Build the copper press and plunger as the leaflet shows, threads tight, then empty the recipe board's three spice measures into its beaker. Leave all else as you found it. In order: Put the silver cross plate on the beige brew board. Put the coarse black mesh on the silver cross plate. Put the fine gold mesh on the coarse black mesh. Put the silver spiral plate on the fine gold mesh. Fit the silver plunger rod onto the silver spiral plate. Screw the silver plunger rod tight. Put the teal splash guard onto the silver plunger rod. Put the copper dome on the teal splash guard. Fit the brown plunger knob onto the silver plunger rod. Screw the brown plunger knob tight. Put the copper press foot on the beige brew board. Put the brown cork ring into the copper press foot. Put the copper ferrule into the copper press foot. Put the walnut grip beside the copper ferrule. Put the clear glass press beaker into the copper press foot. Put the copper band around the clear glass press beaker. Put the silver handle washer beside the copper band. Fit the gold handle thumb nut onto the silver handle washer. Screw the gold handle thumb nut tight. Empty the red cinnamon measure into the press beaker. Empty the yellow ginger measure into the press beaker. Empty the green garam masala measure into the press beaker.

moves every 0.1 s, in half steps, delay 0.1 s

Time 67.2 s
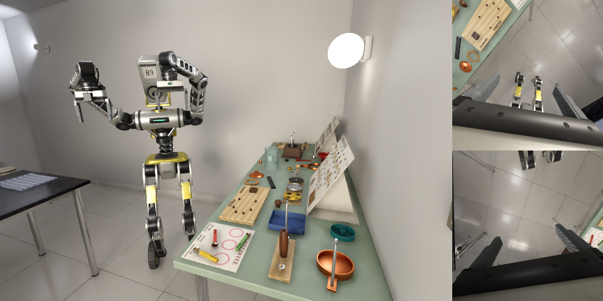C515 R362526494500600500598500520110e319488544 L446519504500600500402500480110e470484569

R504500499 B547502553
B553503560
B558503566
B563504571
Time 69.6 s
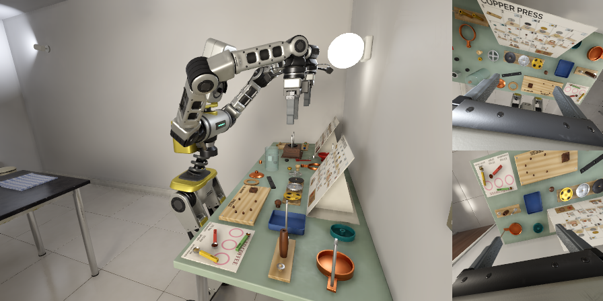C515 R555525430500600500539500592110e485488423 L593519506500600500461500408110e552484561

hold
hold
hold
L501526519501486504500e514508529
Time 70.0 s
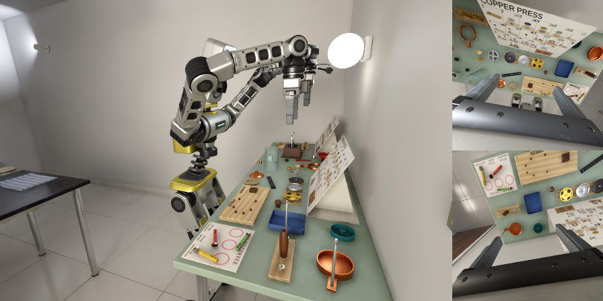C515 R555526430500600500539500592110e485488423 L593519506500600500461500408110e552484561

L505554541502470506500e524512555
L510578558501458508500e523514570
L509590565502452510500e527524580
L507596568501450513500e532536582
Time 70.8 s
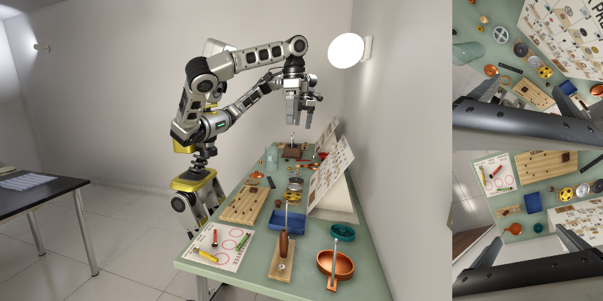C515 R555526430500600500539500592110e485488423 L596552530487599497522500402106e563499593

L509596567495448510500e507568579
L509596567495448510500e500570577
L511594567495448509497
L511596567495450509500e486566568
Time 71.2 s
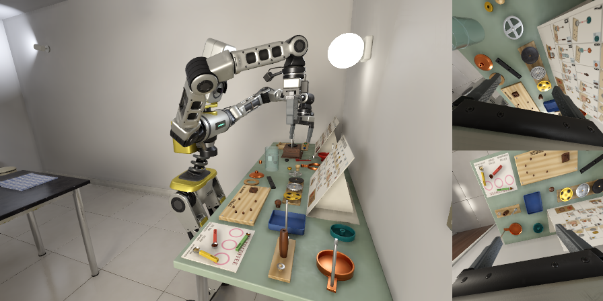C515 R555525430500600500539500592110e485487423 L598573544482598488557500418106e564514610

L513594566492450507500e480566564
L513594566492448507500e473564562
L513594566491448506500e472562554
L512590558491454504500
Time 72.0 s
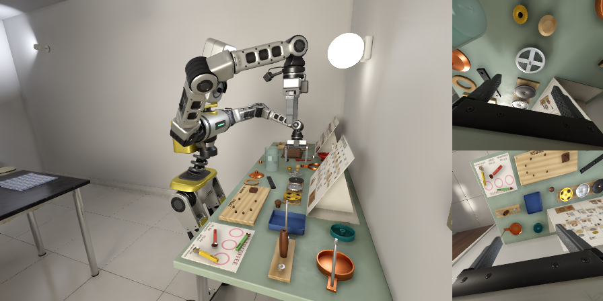C515 R555526430500600500539500592110e485488423 L603610567488594468594500466103e556534627

L500516500
L500508500
hold
hold
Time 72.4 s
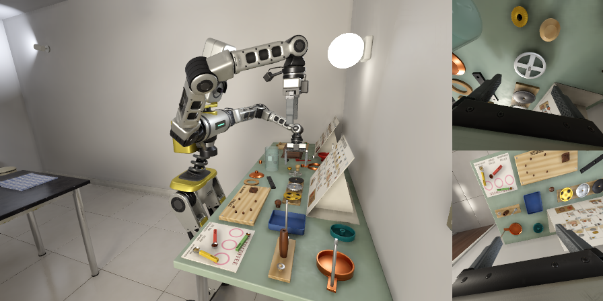C515 R555526430500600500539500592110e485488423 L603612567488594468594500467103e556534626

hold
hold
L501522502
L501544502499502498500
L501554502
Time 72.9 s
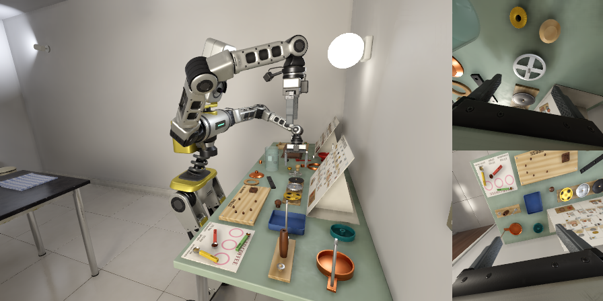C515 R555526430500600500539500592110e485488423 L603617567489594468594500466103e557536625

L503552501
L500544500
L500534500
L500518500
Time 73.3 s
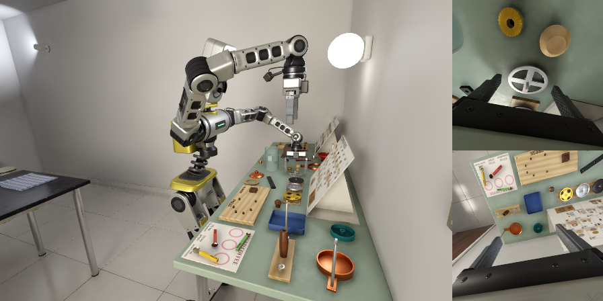C515 R555526430500600500539500592110e485488423 L603626567489594468594500466103e559539623

L500506500
hold
L500500500500500500460
L500500500500500500460
L500500500500500500460
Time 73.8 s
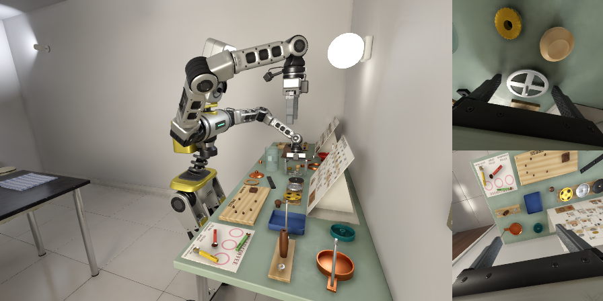C515 R555526430500600500539500592110e485488423 L603627567489594468594499466081e559539623

L500500500500500500490
L500500500500500500490
L500500500500500500490
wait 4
L500476500
L499448498
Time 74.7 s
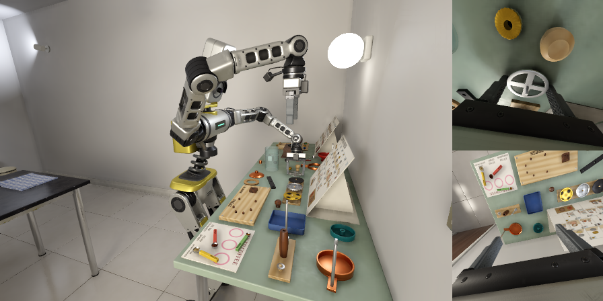C515 R555526430500600500539500592110e485488423 L603625568489594468594500466079e559538623

L493424492500504500500
L479420485501514502500
L450442460500532500500
L421470436498550501500
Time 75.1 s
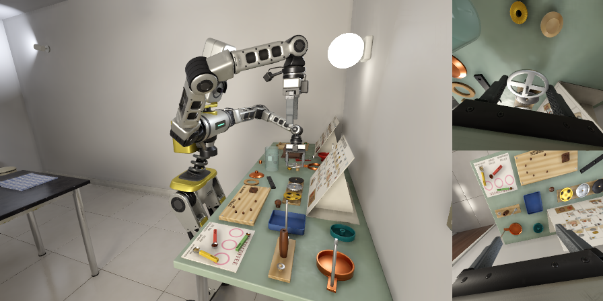C515 R555526430500600500539500592110e485488423 L598610563485594469589499455079e556535626

L406488425500560500500
L403494422501562502500
L403498422499562503500
L403498424499562503500e542488438
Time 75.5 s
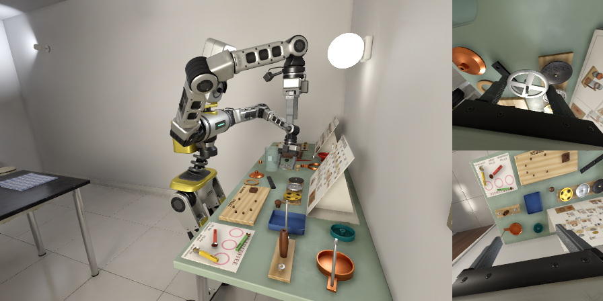C515 R555526430500600500539500592110e485488423 L577609547473594479561500421079e562534619

L403498424498562501500
L405496423500562500500
L406496425500562500500
L406498425498562501500
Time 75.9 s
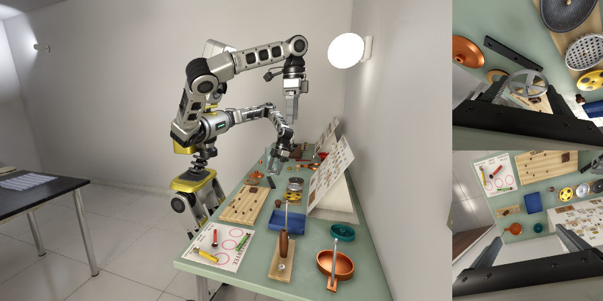C515 R555526430500600500539500592110e485488424 L557608530466594494518500402079e572531601

L406498425498562501500e532496380
L409498426499560503500e522496371
L417504432501554502500
L430514442500546500500
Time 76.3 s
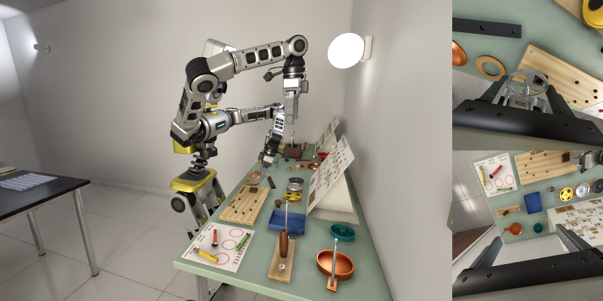C515 R555526430500600500539500592110e485488424 L538608515466594509474500403079e577531574

L456524464498530501500
L483530485
L499526498
L503518501
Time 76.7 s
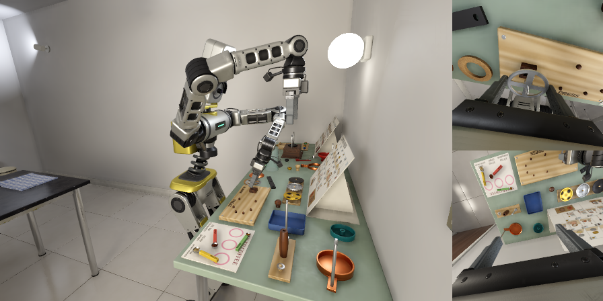C515 R555526430500600500539500592110e485488424 L532614510467594513462499408079e576536564

hold
L500502500
L500500500
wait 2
L500512504499502498500
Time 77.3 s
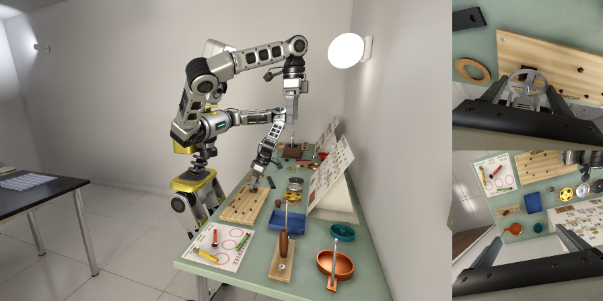C515 R555526430500600500539500592110e485488424 L532615510467594513462499408079e576536564

L498522507
L500516504
hold
hold
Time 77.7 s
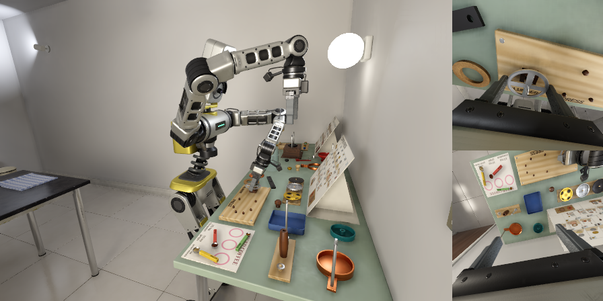C515 R555526430500600500539500592110e485488424 L532618511468594513461499408079e576538564

hold
L500502500502500499500
L500506500
L500508500
L500510500
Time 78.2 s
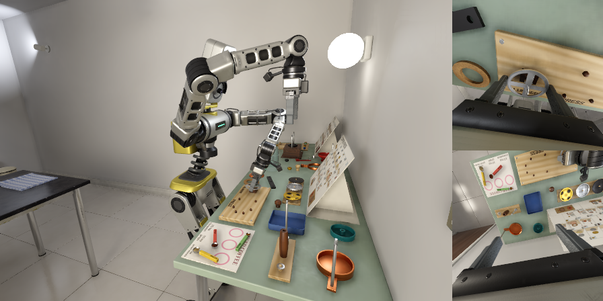C515 R555526430500600500539500592110e485488424 L532619511468594513461500408079e576538564

L500512500
L500514500
L500510500
hold
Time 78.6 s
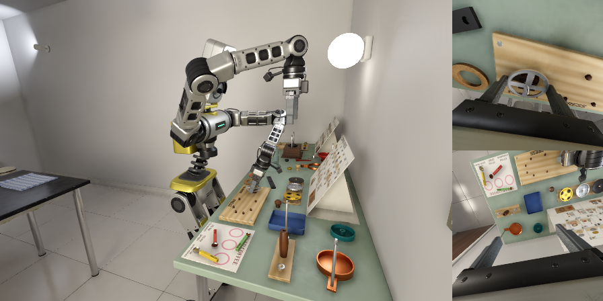C515 R555526430500600500539500592110e485488424 L532621511468594513461500408079e576540563

hold
L500504500500500500514
hold
hold
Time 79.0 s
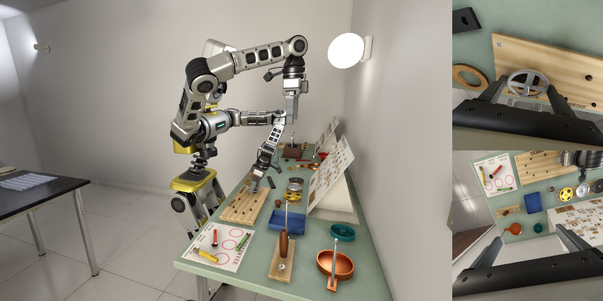C515 R555526430500600500539500592110e485488424 L532622511468594514461500408093e576540563

hold
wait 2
L500498500
L500484500
L500466500
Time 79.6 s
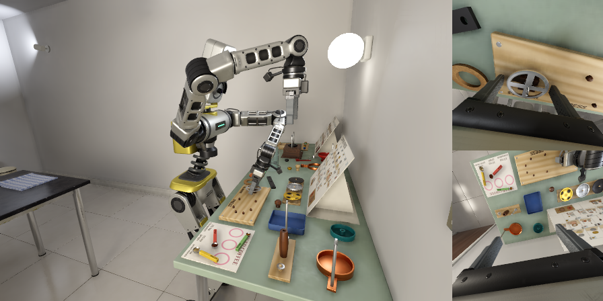C515 R555526430500600500539500592110e485488424 L532620511468594513461500408093e576539564

L500446500
L500438500e499458509
L500458500
L500484500
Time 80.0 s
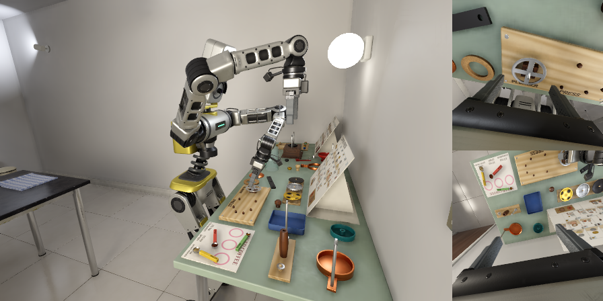C515 R555526430500600500539500592110e485488424 L532609511469594513461500408093e576532565

hold
hold
L518500508501478502500
L538498515501454504500
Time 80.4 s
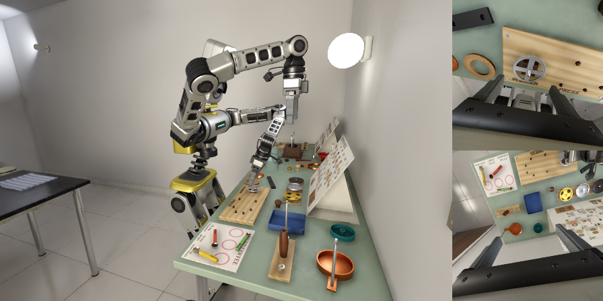C515 R555526430500600500539500592110e485488424 L533609511467594512466500406093e576532568

L556496523500436504500
L564496526500424506503
L569496529500418506500e488496601
L572496530500418506500e482494595
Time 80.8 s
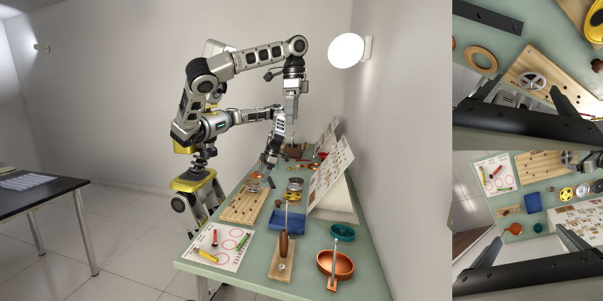C515 R555526430500600500539500592110e485488424 L546608517462592492520500402096e576532588

L574494529498420505500
L576494528497420503500
L576494528497418503500
L577496527495418504500
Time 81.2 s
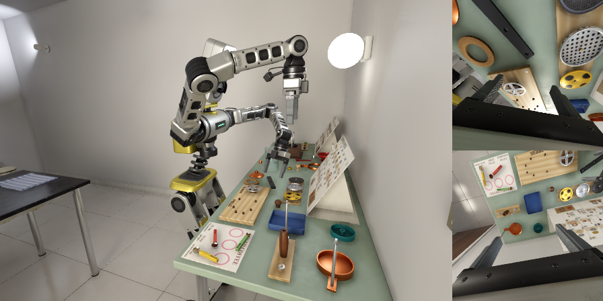C515 R555526430500600500539500592110e485488423 L562607523470591469572500431096e569532607

L578496529494418502500e464498566
L579496531494418502503e466494554
L581494530494420502500
L582496532494420502500
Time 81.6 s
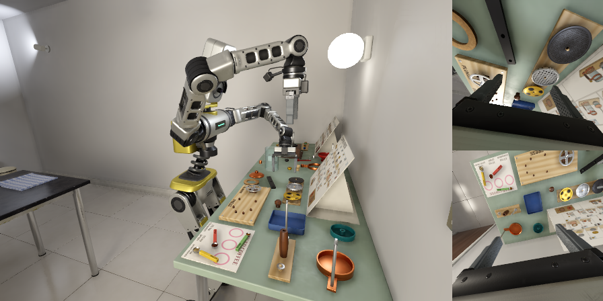C515 R555526430500600500539500592110e485488423 L579606530492588454599500484099e562532619

L582500534496418500500
L576506535495424498500
L550516523497448499500
L521526511498476501500
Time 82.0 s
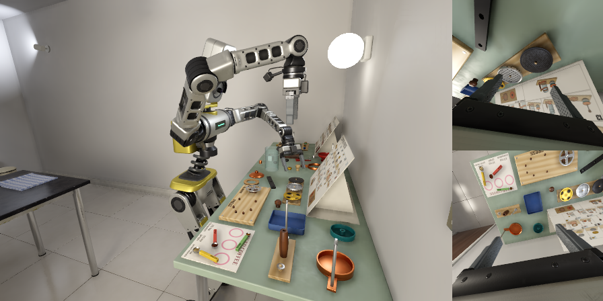C515 R555526430500600500539500592110e485488423 L594608536517587453594500535099e558533624

L507524502500492500500e504516499
L503516501e503512497
L501508502
hold
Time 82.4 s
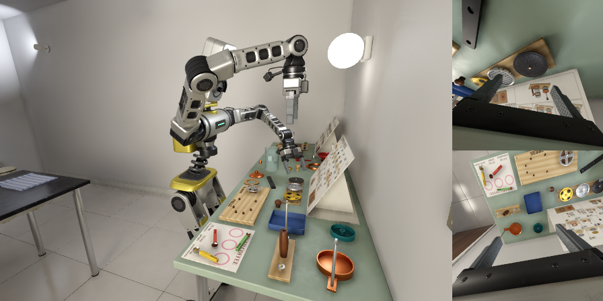C515 R555526430500600500539500592110e485487423 L595611537519587454592500538099e559535623

hold
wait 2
L498520501
L497538503
L497546503
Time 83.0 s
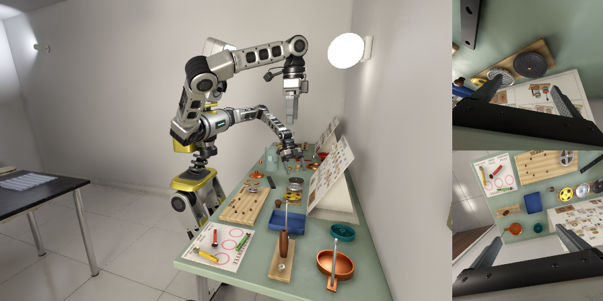C515 R555526430500600500539500592110e485487423 L595614537519587454592500538099e560537622

L499542503499500498500
L501536502
L500528500
L500516500
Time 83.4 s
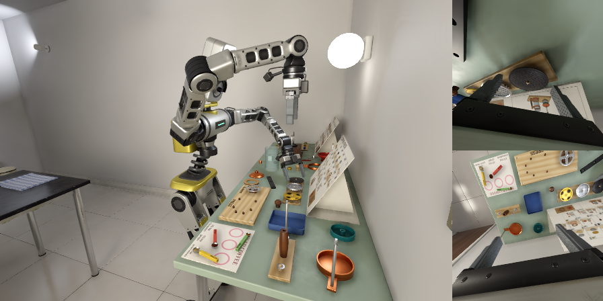C515 R555526430500600500539500592110e485487423 L595623537519587454592500538099e561540621

hold
hold
L500498500500500500460
L500498500500500500460
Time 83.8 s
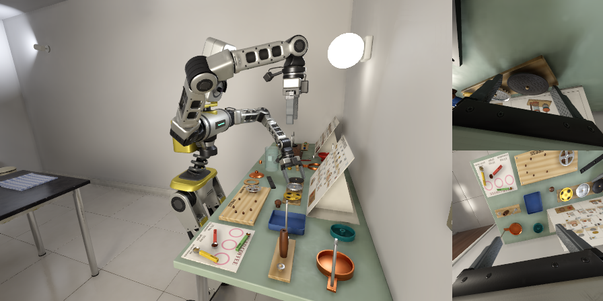C515 R555526430500600500539500592110e485487423 L595624537519586454592500538099e561540621

L500500500500500500460
L500500500500500500490
L500500500500500500490
L500500500500500500490
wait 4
L500476500
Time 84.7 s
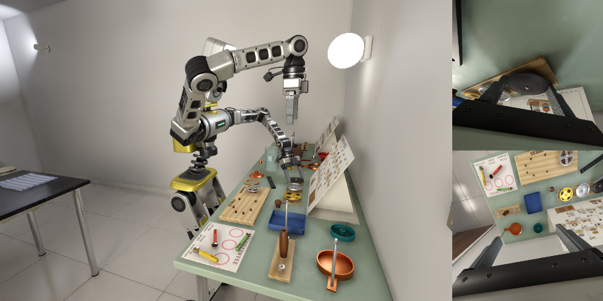C515 R555526430500600500539500592110e485487423 L595624537519586454592500538080e561540621

L499450498
L493428494500506500500
L481424490500518500500
L452440476500544500500e493478505
